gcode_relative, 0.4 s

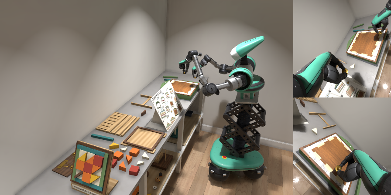R 505 -103 188, -1 0 -100, 97 23 -1, 2, tips 15 34 124, 16 58 126, 6 44 66, -10 42 59, -21 41 53. L 526 241 348, 0 0 -100, -83 56 0, 2, tips 15 -34 125, 16 -58 126, 6 -45 63, -10 -43 56, -22 -42 51. Base. Camera -31 2261 1089, 38 -82 -43, -91 -42 0

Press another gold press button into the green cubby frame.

T1 G91 G1 X-5.6 Y81.4 Z-42.4 A0.2 B0.3 C7.2 S0.0
T1 M100 (thumb) 0.1 4.2 -0.3
T1 M100 (index) 0.3 -2.7 -0.9
T1 M100 (middle) 0.0 0.0 -2.5
T1 M100 (ring) 0.1 0.0 -1.1
T1 M100 (little) -0.2 -0.1 -1.0
T2 G91 G1 X0.0 Y0.0 Z0.0 A0.0 B0.0 C0.0 S0.0
